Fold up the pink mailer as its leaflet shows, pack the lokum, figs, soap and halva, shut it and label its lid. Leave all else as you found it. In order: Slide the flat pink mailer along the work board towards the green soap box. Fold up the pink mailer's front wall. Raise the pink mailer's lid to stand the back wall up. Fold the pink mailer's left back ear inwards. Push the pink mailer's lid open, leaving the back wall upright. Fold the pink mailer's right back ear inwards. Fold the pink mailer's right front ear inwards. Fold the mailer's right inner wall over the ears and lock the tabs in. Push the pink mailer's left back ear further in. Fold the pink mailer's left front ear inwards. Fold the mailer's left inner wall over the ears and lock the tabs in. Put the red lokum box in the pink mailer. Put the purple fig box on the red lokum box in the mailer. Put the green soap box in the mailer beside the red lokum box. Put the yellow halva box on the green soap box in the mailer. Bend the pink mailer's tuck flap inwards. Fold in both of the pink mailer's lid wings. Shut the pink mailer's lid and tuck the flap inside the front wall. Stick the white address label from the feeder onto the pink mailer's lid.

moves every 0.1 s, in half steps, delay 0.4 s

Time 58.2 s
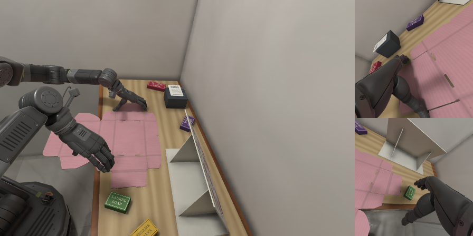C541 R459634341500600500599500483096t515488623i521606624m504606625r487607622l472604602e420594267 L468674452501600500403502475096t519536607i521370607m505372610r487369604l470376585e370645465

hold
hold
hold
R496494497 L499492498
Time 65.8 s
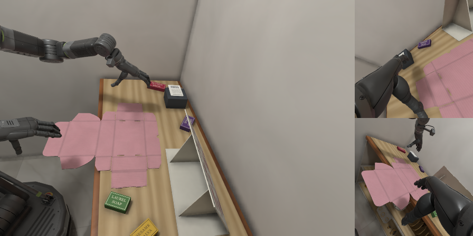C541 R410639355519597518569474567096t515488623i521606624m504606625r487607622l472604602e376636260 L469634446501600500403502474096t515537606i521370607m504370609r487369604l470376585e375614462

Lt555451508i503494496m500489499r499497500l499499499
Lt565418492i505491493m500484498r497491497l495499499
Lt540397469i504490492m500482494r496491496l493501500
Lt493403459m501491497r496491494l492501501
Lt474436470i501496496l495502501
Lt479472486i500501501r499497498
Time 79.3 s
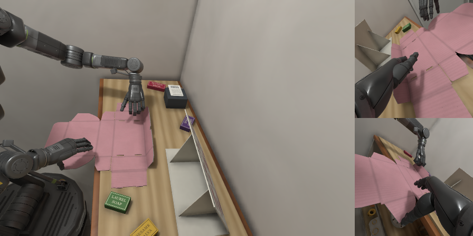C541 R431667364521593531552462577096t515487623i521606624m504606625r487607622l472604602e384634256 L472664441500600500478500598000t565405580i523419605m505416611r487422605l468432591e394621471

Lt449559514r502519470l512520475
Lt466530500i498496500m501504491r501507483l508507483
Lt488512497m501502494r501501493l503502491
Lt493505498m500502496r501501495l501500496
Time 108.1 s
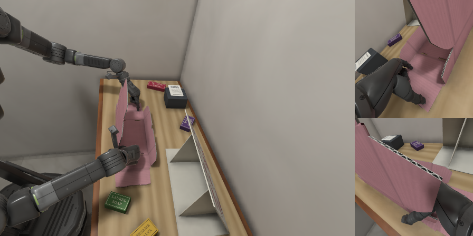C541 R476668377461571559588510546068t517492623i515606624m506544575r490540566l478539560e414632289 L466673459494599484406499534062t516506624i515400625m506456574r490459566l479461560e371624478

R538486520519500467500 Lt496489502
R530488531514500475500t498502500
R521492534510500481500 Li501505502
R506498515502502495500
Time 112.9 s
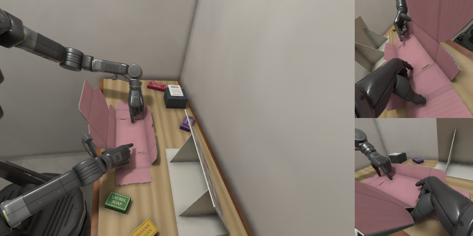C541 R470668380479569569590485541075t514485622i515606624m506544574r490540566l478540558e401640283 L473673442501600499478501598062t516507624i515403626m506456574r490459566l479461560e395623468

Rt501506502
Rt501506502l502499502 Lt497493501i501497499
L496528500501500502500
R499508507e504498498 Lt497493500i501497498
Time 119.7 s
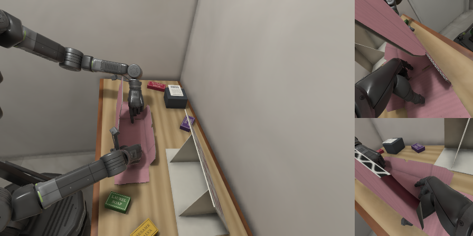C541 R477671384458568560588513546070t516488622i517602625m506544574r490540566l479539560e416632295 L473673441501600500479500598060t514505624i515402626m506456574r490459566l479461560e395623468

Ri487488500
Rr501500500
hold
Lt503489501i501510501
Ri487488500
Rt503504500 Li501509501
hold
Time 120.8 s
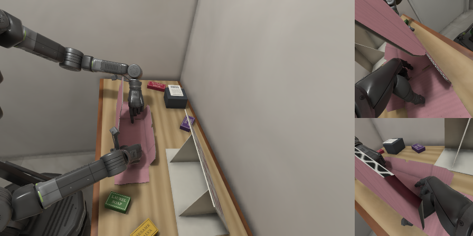C541 R477671384459569560588513546070t515488622i515601625m506544574r490541566l479539560e416632295 L473673441502600500479500598060t515505624i515402625m506456574r490459566l479461560e395623468

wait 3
Rt503505501 L495524503
Rr500499501 L495494503i500508502
L496456502t504490502
L502408504499494503500t502498501i500503501
Rt504505501 L508374502497486504500t499507499i500494499
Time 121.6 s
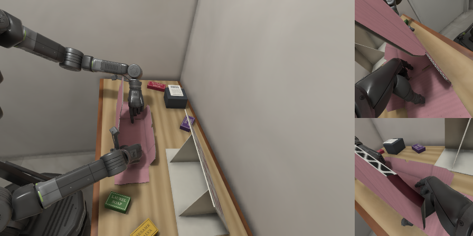C541 R477671384459569560588513546070t515487622i515601625m506544574r490540566l479539560e416632295 L473673441501600500479500598060t515505624i515402626m506456574r490459566l479461560e395623468

Rr501499500 L515368503495472507500t498509498i500492498
L521370500493458513500t498507498
L524376485491448516500t498504499
L520394462490450519500
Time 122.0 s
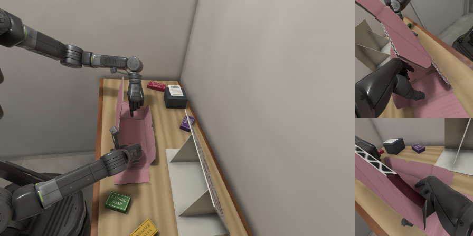C541 R477671384459569560588513546070t515487622i515601625m506544574r490540566l479539560e416632294 L472653442499600499472500596053t517499626i515406627m506456574r490459566l479461560e395618472

L503444426492478518500
L483490398492508515500
L453508405492522515500
L426500433491522514500
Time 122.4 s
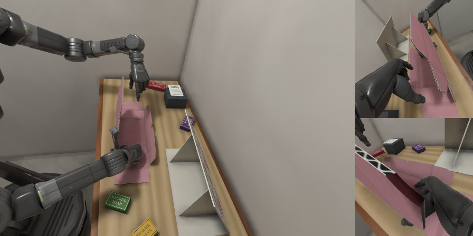C541 R477671384459569560588512546070t516487622i515601625m506544574r490540566l479539560e416632294 L475631438491599493445501583060t515505624i515402625m506456574r490459566l479461560e399612474

L403498459493516508500
Rr500499501 L395502475496506502500
L394518480505498493500
Ri488488500 L395536477509492484500t505501500
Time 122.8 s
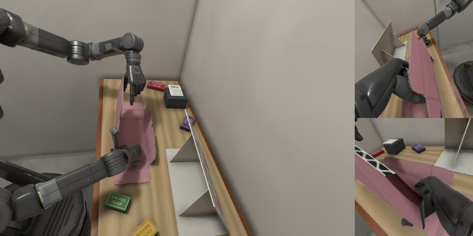C541 R477671384459569560588512546070t516487622i515601625m506544574r490540566l479539560e416632294 L463629418479597489454500589061t513505624i515402625m506456574r490459566l479461560e401615470

L405556479512486480500
Rr499498501 L414572480514482479500t509503500
L432590484513478482500t510503500
L455600488509478486500t511503500
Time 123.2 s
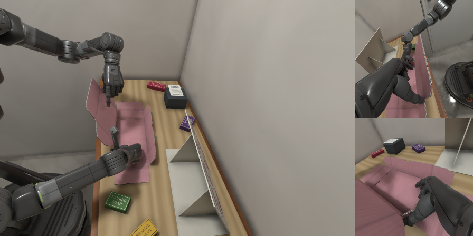C541 R477671384459569560588512546070t515487622i515601625m506544574r490541566l479539560e416632294 L443632415485599492453500588059t509503624i515402625m506456574r490459566l479461560e384618478

L477606494503480494500t509501500
L495600498502482499500
L506582503500486500500e463532470
L511560503500492500500t497499500
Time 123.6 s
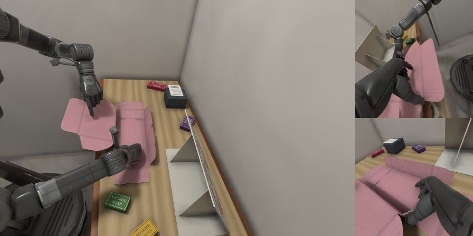C541 R477671384459569559588513546070t515487622i515601625m506544574r490540566l479539560e416632295 L428649411499600499442500581062t516506624i515402625m506456574r490459566l479461560e361620482

L509534504t495499500i500501500
Rr501498500 L506508503503498501500t495499500
L504474503t497499500
L503440501
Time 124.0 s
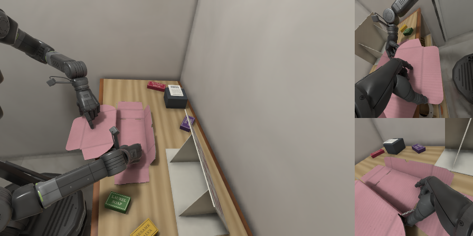C541 R477671384459569560588512546070t515487622i515601625m506544574r489540566l479539560e416632295 L428665411500600499434501575063t521506624i515400625m506456574r490459566l479461560e353626477

Rt503505501 L509412504498498501500
L519396506497496504500
Ri489488500 L539394509495492507500
L559402516491490509500
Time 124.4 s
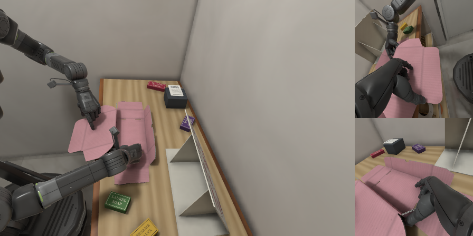C541 R477671384459569560588512546070t516487622i515601625m506544574r490540566l479539560e416632295 L428659411501600500434500575061t516505624i515402625m506456574r490459566l479461560e354625478

L570416533489484508500
L575430551488478507500e548484501
Rr500499500 L575454571486472503500e518488504
L572474584485470501500e499492507
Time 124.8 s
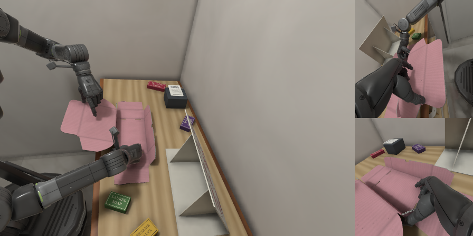C541 R477671384459569560588512546070t516487622i515601625m506544574r490540566l479539560e416632295 L436637413496600496429501571060t515505624i515402625m506456574r490459566l479461560e368620481

L560490577487474500500
L545494558491480500500
L527498529
L512500509499496498500
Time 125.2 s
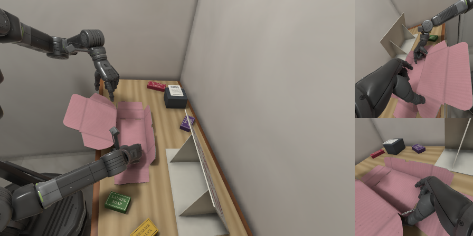C541 R477671384459569560588512546070t516487622i515601625m506544574r490540566l479539560e416632295 L450628427496599485417505555060t515505624i515402625m506456574r490459566l479461560e373618482

L505502502
L503502501500500500500
hold
hold
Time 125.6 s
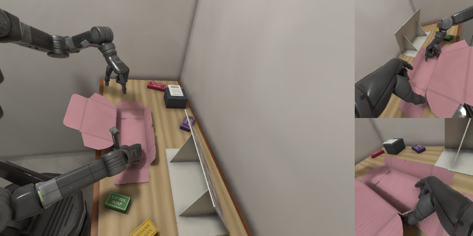C541 R477671384459569560588512546070t516487622i515601625m506544574r490540566l479539560e416632295 L455628433498598481413507549060t515505624i515402625m506456574r490459566l479461560e373617482

hold
hold
hold
hold
Rr501499499
hold
hold
hold
Rr500499500
hold
hold
hold
Rr499499500
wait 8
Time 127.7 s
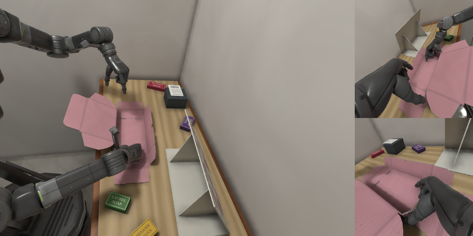C541 R477671384459569560588512546070t516488622i515601625m506544574r490540566l479539560e416632295 L455628433498598482413507549060t515505624i515402625m506456574r490459566l479461560e373617482

hold
Rr501500500
hold
hold
hold
hold
Rr500499500
hold
hold
hold
Rr499498500
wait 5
Rr500499500
hold
Rr501499500
hold
hold
Ri489489501
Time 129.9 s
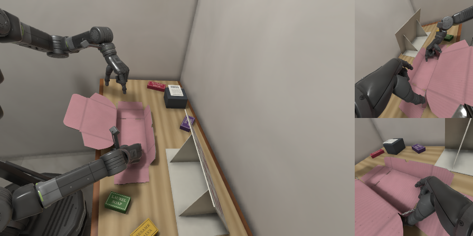C541 R477671384459569560588512546070t516487622i515601625m506544574r490540566l479539560e416632295 L455628433498598482413507549060t515505624i515402625m506456574r490459566l479461560e373617482

hold
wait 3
Ri489490500r500499500
Ri489491499
hold
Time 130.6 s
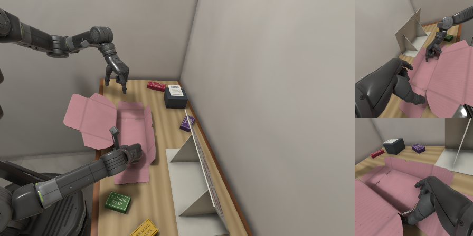C541 R477671384459569560588513546070t516488622i515601625m506544574r490540566l479539560e416632295 L455628433498598482413507549060t515505624i515402625m506456574r490459566l479461560e373617482

Ri489491499
Ri489491500
Ri489490500
Ri489488501
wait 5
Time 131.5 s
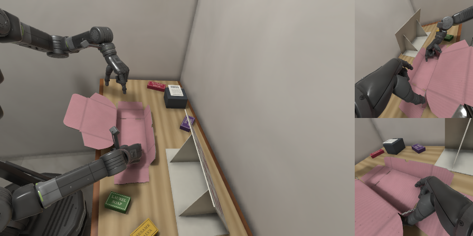C541 R477671384459569560588513546070t516488622i516601625m506544574r490540566l479539560e416632295 L455628433498598482413507549060t515505624i515402625m506456574r490459566l479461560e373617482

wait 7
Rr499499500
Rt500498500i495496501r500500499
Rt498488496i501500500r501500500
Rt498490497i499500500
Rt498493496i498501499
Rr499500500
Rt502500499
Rt505505502
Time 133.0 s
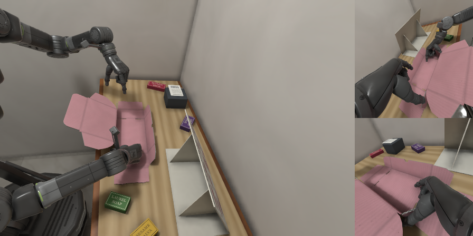C541 R477672384459569560588514545076t515481620i520600626m506544574r491541566l479539560e416632294 L455628433498598482413507549060t515505624i515402625m506456574r490459566l479461560e373617482

hold
hold
hold
L509520529493488504500t500502500i500498500
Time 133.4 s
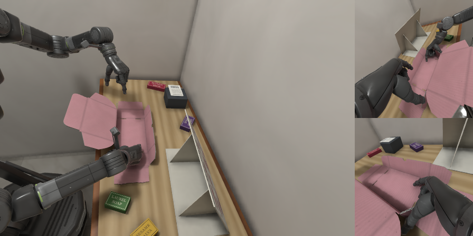C541 R477672383459569560589514544084t514473616i523602625m506544574r490542566l479539560e416632294 L455628432498598482413507549060t515505624i515402625m506456574r490459566l479461560e373617482

L513540559484478509500t500507499i500493499
L515562578478470510500t500507499
L513576579478470510500
L509588554488478507500
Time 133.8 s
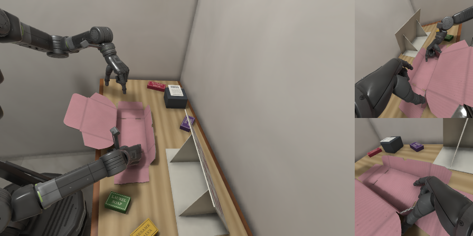C541 R477672383459569559589515544085t518473616i523602625m506544574r490543566l479539560e416632294 L455628433498598481413507549060t515505624i515402625m506456574r490459566l479461560e372617483

L508594527495488503500i500499500
L506598506
L506594499
L515570478503504501500
